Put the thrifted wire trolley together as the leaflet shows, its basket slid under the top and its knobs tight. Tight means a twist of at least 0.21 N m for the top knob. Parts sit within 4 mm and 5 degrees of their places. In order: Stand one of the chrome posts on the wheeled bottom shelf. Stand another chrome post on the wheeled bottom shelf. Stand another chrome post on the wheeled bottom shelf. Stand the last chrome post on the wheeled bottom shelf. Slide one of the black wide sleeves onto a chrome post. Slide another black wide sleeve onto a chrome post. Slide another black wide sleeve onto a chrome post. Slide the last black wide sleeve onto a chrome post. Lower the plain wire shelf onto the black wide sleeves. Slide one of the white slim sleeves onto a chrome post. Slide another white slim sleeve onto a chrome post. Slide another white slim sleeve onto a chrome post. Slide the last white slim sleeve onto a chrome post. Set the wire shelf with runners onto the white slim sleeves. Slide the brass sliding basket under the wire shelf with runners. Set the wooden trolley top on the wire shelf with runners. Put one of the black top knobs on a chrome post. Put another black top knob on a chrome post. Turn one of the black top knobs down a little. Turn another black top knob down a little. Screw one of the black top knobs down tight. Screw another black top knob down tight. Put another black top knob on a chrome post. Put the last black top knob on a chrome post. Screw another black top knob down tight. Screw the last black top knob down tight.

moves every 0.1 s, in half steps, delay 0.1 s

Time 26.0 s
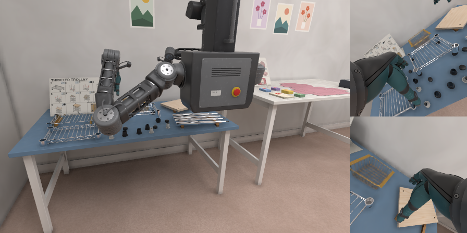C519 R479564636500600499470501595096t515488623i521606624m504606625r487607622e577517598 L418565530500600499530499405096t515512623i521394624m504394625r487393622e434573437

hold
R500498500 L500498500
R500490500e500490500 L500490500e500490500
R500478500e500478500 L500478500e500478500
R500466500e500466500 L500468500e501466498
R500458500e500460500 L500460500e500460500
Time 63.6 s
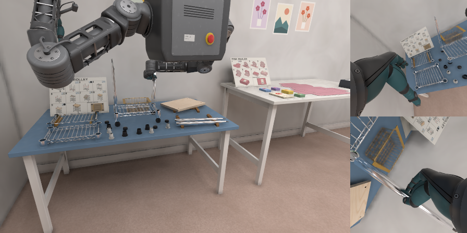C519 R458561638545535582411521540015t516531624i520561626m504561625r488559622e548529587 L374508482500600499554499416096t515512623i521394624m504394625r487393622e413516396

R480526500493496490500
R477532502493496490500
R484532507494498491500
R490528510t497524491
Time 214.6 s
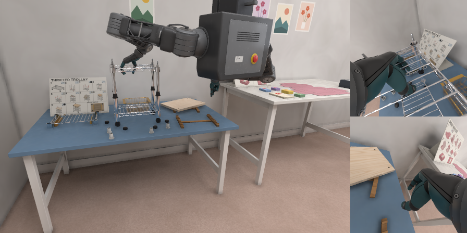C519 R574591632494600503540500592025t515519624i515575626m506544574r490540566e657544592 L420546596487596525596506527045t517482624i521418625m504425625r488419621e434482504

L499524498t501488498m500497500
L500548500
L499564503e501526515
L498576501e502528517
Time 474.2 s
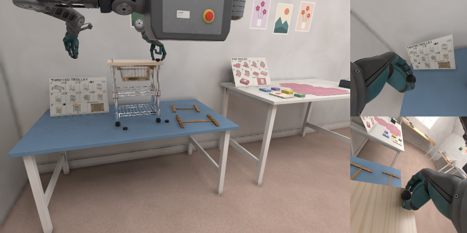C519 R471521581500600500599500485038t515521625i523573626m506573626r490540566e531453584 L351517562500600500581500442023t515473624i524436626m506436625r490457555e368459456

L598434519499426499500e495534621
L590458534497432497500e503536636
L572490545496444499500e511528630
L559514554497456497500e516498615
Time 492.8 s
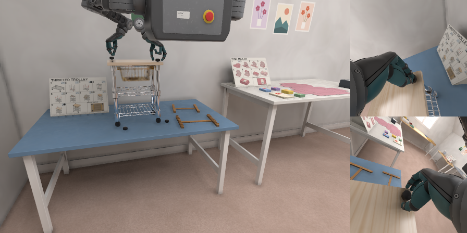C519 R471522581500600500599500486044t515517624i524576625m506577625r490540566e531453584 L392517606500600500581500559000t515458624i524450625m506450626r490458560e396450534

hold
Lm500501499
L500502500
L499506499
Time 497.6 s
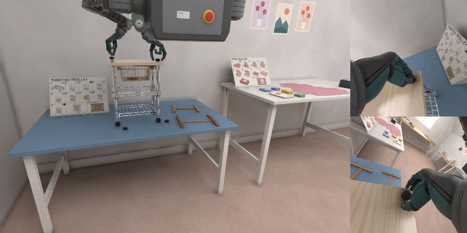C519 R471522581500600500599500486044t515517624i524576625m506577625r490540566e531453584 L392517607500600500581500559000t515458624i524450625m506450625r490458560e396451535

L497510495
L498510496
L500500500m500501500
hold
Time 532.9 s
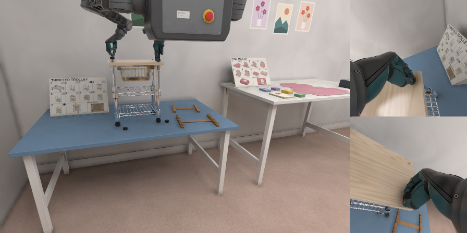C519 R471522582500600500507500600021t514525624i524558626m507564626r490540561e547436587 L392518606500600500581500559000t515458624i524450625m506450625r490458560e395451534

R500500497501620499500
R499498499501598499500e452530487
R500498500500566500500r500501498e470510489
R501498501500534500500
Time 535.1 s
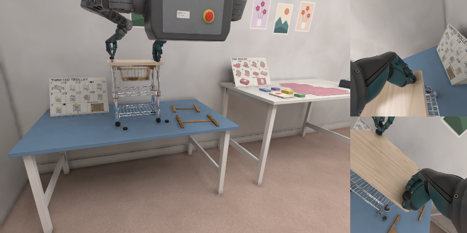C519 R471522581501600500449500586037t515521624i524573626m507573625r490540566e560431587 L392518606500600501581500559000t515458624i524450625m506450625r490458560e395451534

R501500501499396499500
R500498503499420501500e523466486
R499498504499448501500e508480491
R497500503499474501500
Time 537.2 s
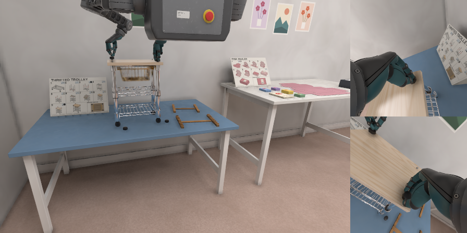C519 R471522581499600500476500597023t514526624i524562626m506564625r490540563e557434588 L392518606500600500581500559000t515458624i524450625m506450625r490458560e395451534

R499500499501622499500e407528484
R500500497501622499500r500500497
R501500499501620499500
R500500497499598499500e451526486
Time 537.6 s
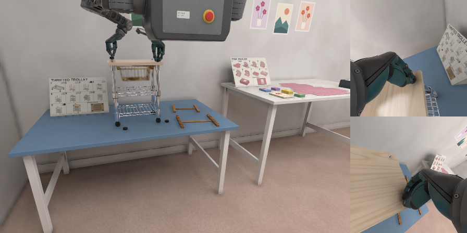C519 R471522582500600500556500583023t514525624i524561625m507564625r490540559e539440585 L392518606500600500581500559000t515458624i524450625m506450625r490458560e395451534

R500500497499566499500r500501498
R499500499500534500500
R500500500500514500500
Rt504517495r500501499
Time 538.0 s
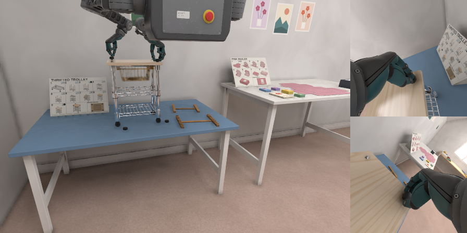C519 R471522581500600500585500553023t514525624i524561625m507564625r490541557e532445584 L392518606500600501581500559000t515458624i524450625m506450625r490458560e395451534

hold
hold
R500500500500498500500t502511498i499494498m499494498
R500500500500494500500t500502500i500498500m500499500
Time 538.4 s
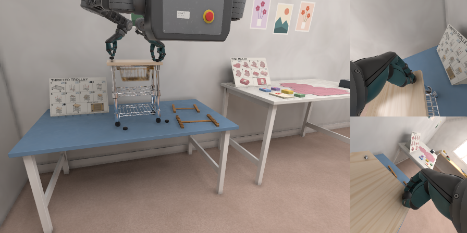C519 R471522581500600500585500553022t515525624i524562625m507564625r490542556e532445584 L392518606500600501581500559000t515458624i524450625m506450625r490458560e395451534

R500500500500480500500t499498500i500501500m500502500
R499500499500460500500t499497500i500504500m501504500
R500500500500428500500t499494500i500509500m500508500r500499501e526466504
R500500500500400500500t500494500i500511500m500509500r500499505
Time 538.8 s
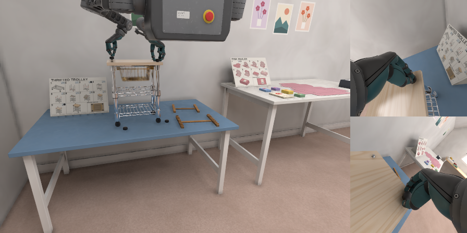C519 R471522581500600500573500568028t514523624i524565626m507567626r490542556e534443584 L392518606500600501581500559000t515458624i524450625m506450625r490458560e395451534

R500498500499384499500t501499500i499507500m499505500r500498506
R500500500499380499500r500499506e577462512
R500498500500378500500m500499500r500500505
R500500500500378500500t500501500e600472511
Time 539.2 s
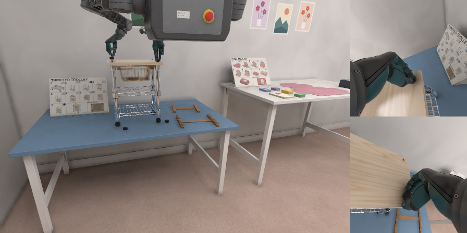C519 R471522581501600500503500600038t515520624i524573626m506574626r490540563e545436586 L392518606500600501581500559000t515458624i524450625m506450625r490458560e395451534

R500500500500380500500r500500502
R500500500499382501500e602486502
R501500501497390500500
R501500501497398500500e557478489
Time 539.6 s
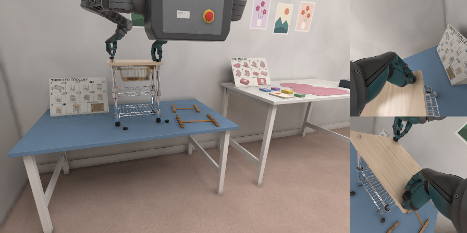C519 R471522581501600500428500570038t515521624i523573626m507573626r490540566e564431588 L392518606500600501581500559000t515458624i524450625m506450625r490458560e395451534

R499500501497416500500
R499500501499440501500
R499500501499466501500e505492497
hold
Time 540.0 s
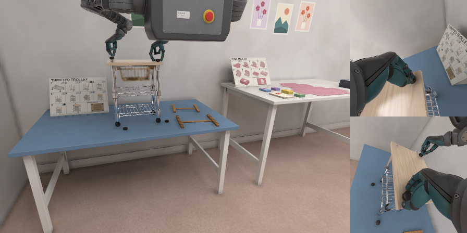C519 R471522581501600500403500524038t515521624i523573626m507573626r490540566e572427585 L392518606500600501581500559000t515458624i524450625m506450625r490458560e395451534

R500500503
R500500503500500500500
hold
hold
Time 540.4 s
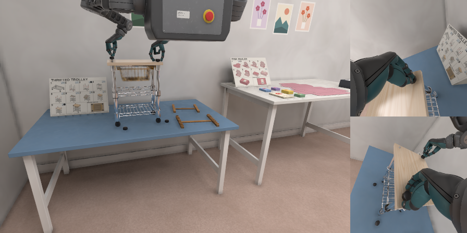C519 R471522581500600500402500521038t515521624i523573626m507573626r490540566e572427585 L392518606500600501581500559000t515458624i524450625m506450625r490458560e395451534

R500500500500502500500t500505500i500494500m500494500
R500500500500504500500
R500500500500506500500i500494500m500494500
R500500500500508500500t500499500i500494500m500494500
R499500499500518500500i500494500m500494500
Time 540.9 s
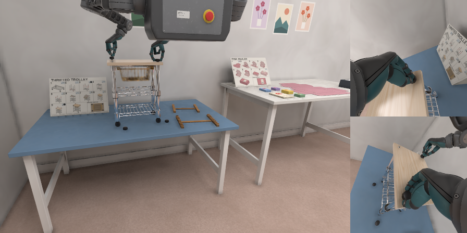C519 R471522581500600500403500523028t515524624i523567626m507567626r490540566e572427586 L392518606500600501581500559000t515458624i524450625m506450625r490458560e395451534

R500500500500532500500i500494500m500494500
R500500500500560500500i500493499m500500499
R500500500500586500500t501506499i500497499m500497498e467524511
R500500500501606501500t501513497i499497498m499494497r500500498
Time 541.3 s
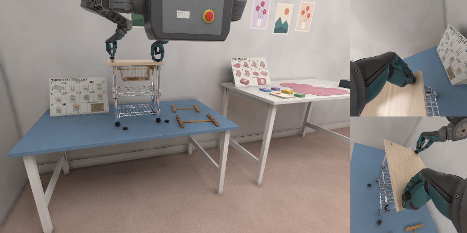C519 R471522581501600500410501544026t515522625i524561626m507563626r490540566e572431587 L392518606500600501581500559000t515458624i524450625m506450625r490458560e395451534

R500498500501616501500t502519496i499495498m499490496r500500497e412510503
R500498500501620501500i499494498m499489496
R500498500503622500500i499493498m499488496r500500497e389514490
R499498499501622499500r500500497
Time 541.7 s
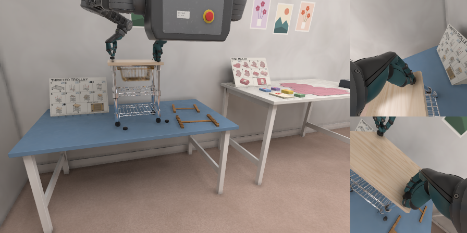C519 R471522581500600499466500594022t515526624i524560625m506564626r490540563e557435588 L392518606500600500581500559000t515458624i524450625m506450625r490458560e395451534

R500498497501622499500e408532486
R501500499500622500500t500516496m500488495r500500497
R501500499500620500500e435540486
R500498500499598499500r500501497e449522485
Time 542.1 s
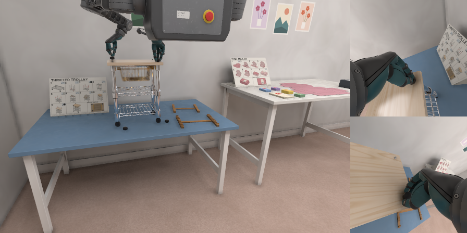C519 R471522581500600500547500588022t516525624i524560625m506563626r490540560e539441586 L392518606500600500581500559000t515458624i524450625m506450625r490458560e395451534

R499498499500566497500e464498484
R500498500501534499500
Rt500516496i499495498m500489495r500501499
Rt500511497i499497499m500491496
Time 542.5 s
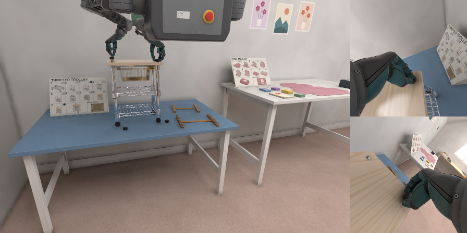C519 R471522581501600500585499553022t515525624i524560625m506563626r490541557e532444583 L392518606500600501581500559000t515458624i524450625m506450625r490458560e395451534

Rr500501499
Rr500501499
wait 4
Rt500508499i500498500m499494498
R500496500500496500500t500502500i500499500m500499500
R500496500500492500500t500498500i500501500m500502500
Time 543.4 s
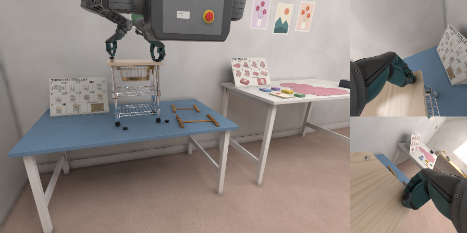C519 R471522581501600500585499553023t515524624i523560625m507564626r490543556e532444583 L392518606500600501581500559000t515458624i524450625m506450625r490458560e395451534

R500498500500480500500t500497500i500504500m500504500e506486500
R500500500499444501500t500494499i500509499m500508499r500500501
R500500500499406501500t500495500i500511500m500508499r500499505e537460506
R500500500500386500500t500499500m500505499r500497506
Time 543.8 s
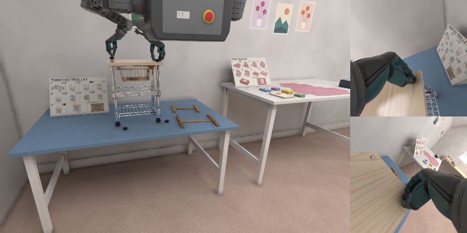C519 R471522581500600500574500567031t515521624i524565625m507568626r490543556e533441583 L392518606500600501581500559000t515458624i524450625m506450625r490458560e395451534

R500500500500380500500t500502500r500497507
R500500500499380499500t500503500i500501500r500499505e584466513
R503500500499380499500m500499500r500500504
R500500500500380500500e601476509
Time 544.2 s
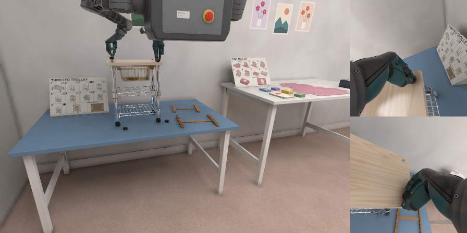C519 R471522581500600500503500600038t515520624i524573625m507573625r490540564e547434586 L392518606500600501581500559000t515458624i524450625m506450625r490458560e395451534

R500500500499380501500
R500500500499384501500e592486499
R501502501499388499500
R500500500499404499500
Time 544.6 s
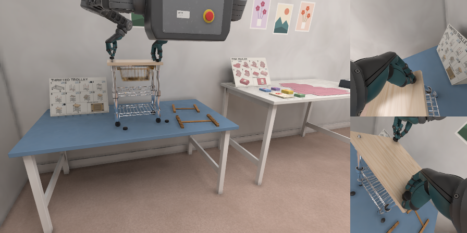C519 R471522581501600500428500570037t515521624i524573625m507572625r490540566e566430587 L392518606500600501581500559000t515458624i524450625m506450625r490458560e395451534

R499498501497424500500
R497498503497454503500
hold
hold
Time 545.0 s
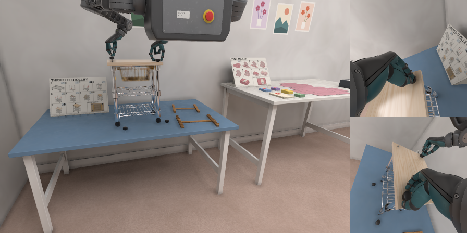C519 R471522581501600500403500523037t515521624i524573625m507572625r490540566e571425585 L392518606500600501581500559000t515458624i524450625m506450625r490458560e395451534

hold
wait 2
R501502501
hold
hold
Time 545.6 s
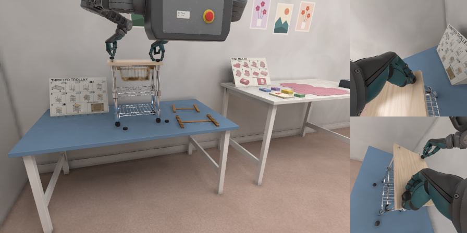C519 R471522581500600500402500522037t515521624i524573625m507572625r490540566e571425585 L392518606500600501581500559000t515458624i524450625m506450625r490458560e395451534

hold
Rt500505500i500495500m500495500
hold
R500500500500502500500i500495500m500495500
Rt500499500i500495500m500495500
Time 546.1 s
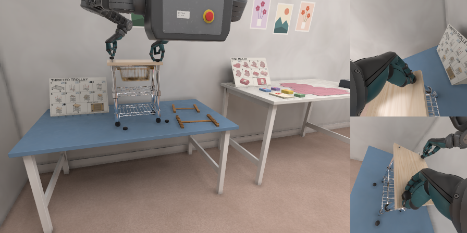C519 R471522581500600500402500522029t515524624i524568625m507568625r490540566e571425585 L392518606500600501581500559000t515458624i524450625m506450625r490458560e395451534

R499500499500504500500i500495500m500495500
Ri500495500m500495500
R500500500500502500500i500495500m500499500
R500500500500504500500i500495500
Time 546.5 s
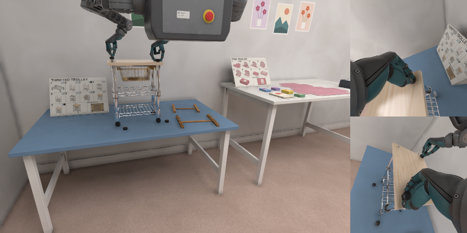C519 R471522581500600500403500524026t515522624i524563626m507563626r490540566e571426585 L392518606500600501581500559000t515458624i524450625m506450625r490458560e395451534

R500500500500516500500t500508499i500498499m500497499
R501502499500532500500t501518496i499493497m499492497r500501498
R503502500500560500500t502519496m499491497r500500497
R500500500500584500500t503519495i498492497m499490496e471528512
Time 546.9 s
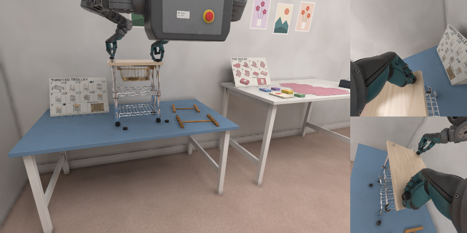C519 R471522581500600500407500538023t514525624i524562625m506563625r490541565e572428586 L392518606500600501581500559000t515458624i524450625m506450625r490458560e395451534

R500500500501598501500t504521494i498490497m500489495r500500497
R499500499503600500500t504523493i498489496m500488495r500500497e422510503
R500498500503602500500t504526492i498487496m500486494 Lt501496499
R500498500500602500500t503527491i498486495r500500497e407510493
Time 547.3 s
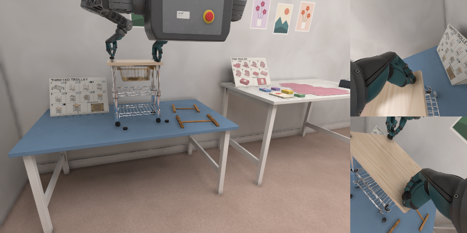C519 R471522581500600500450500587022t515525624i524562625m507563625r490540561e563433588 L392518606500600500581500559000t515458624i524450625m506450625r490458560e395451534

R500498500500602500500
R499498499501600499500i497487495r500501497e414520488
R499498499501600499500
R499498499501592499500
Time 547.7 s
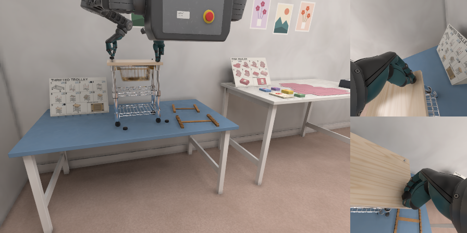C519 R471522581500600500517500598022t514525624i524561625m507563625r490541558e547437587 L392518606500600500581500559000t515458624i524450625m506450625r490458560e395451534

R499498499500560500500t505527491r500501499e460518491
hold
R500498500499504499500
Rm498486493r500501499
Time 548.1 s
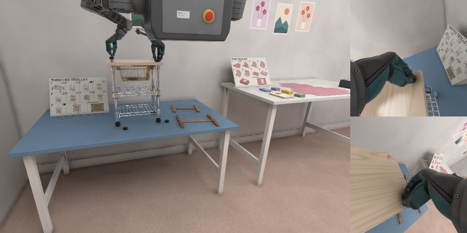C519 R471522581500600501550500586022t515525624i523562625m507563625r490542556e538440585 L392518605500600500581500559000t515458624i524450625m506450625r490458560e395451534

hold
hold
R500498500500498500500t502514496i499493498m500493497
R500498500500496500500t499500500i500499500m501500500r500499501
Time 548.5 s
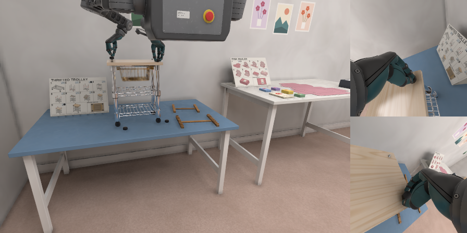C519 R471523581500600500550500586022t516525624i523562625m506562625r490543556e538440585 L392518606500600501581500559000t515458624i524450625m506450625r490458560e395451534

R500498500500492500500t499498500i500502500m501503500
R500500500500482500500t499496500i500504500m501504500
R500500500500444500500t500494500i500509500m500509500r500499502
R500500500500406500500t500495500i500509500m500509500r500499505e563470510
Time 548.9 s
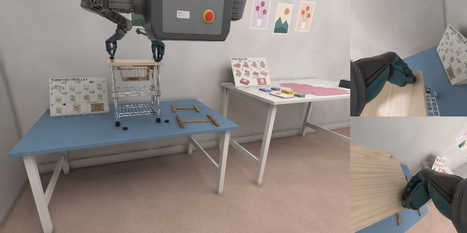C519 R471522581500600500542500591029t515522624i523565625m507566625r490542557e539440585 L392518606500600501581500559000t515458624i524450625m506450625r490458560e395451534

R501500501500384500500t500499500i500506500r500498506
R500500500500380500500t500502500m500501500r500499506e596472510
R500500500499380499500r500500505
R500500500499380499500t500502500i500499500e604484504
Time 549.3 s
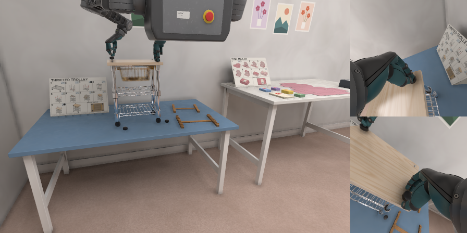C519 R471522581501600501465500594038t515520624i524573626m507573625r490540563e554434588 L392518606500600501581500559000t515458624i524450625m506450625r490458560e395451534

R501502501497386500500
R501500499497394500500e565478490
R500500500499418501500
R499498501500448503500
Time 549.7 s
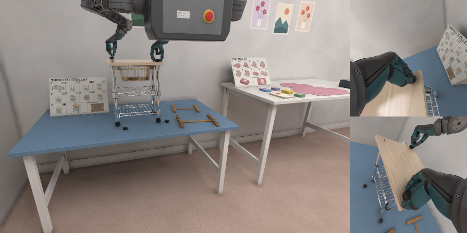C519 R471523581502600501410501544036t515521624i524572625m507573625r490541566e571431587 L392518606500600501581500559000t515458624i524450625m506450625r490458560e395451534

R499500501499474501500
R499500501
hold
hold
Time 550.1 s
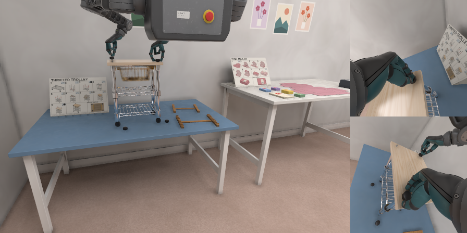C519 R471522581500600501404500528036t515521624i524572625m507573625r490541566e573429586 L392518606500600501581500559000t515458624i524450625m506450625r490458560e395451534

Rt500501500i500499500m500499500
Rt500505500i500495500m500495500
R501500501500502500500i500495500
R500500500500504500500t500505500i500495500m500495500
R500500500t500499500i500495500m500495500
R499500499500502500500i500495500m500495500
